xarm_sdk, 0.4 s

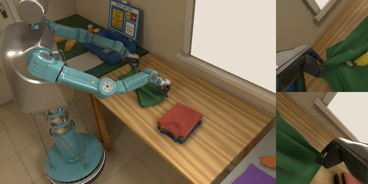R 678 -219 53, 2 0 -100, 99 15 2, 0, tips 16 38 123, 16 57 124, 6 45 63. L 613 142 53, 1 0 -100, -99 -12 -1, 0, tips 16 -38 122, 16 -59 124, 6 -45 63. Base. Camera 196 -1210 989, 23 73 -64, 93 -35 -7
right.set_servo_cartesian([678.3, -218.9, 53.4, 178.9, 0.3, 98.9])
right.set_gripper_position(0)
right.move_thumb(15.6, 38.2, 122.9)
right.move_index(16.2, 56.9, 124.3)
right.move_middle(6.5, 44.7, 62.7)
left.set_servo_cartesian([613.0, 141.6, 53.4, -179.2, 0.1, -82.9])
left.set_gripper_position(0)
left.move_thumb(15.7, -38.0, 122.4)
left.move_index(16.0, -58.5, 123.7)
left.move_middle(6.5, -45.0, 62.8)
base.move(0.0, 0.0, 0.0)

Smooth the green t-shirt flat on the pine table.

right.set_servo_cartesian([672.5, -220.1, 82.0, 179.0, 0.1, 98.9])
right.set_gripper_position(5)
right.move_thumb(16.4, 44.0, 121.0)
right.move_index(17.0, 51.4, 122.4)
right.move_middle(6.4, 44.8, 63.2)
left.set_servo_cartesian([607.4, 140.3, 82.3, -179.3, 0.1, -82.9])
left.move_thumb(15.6, -41.0, 121.4)
left.move_index(16.4, -54.9, 122.7)
left.move_middle(6.4, -44.4, 63.5)
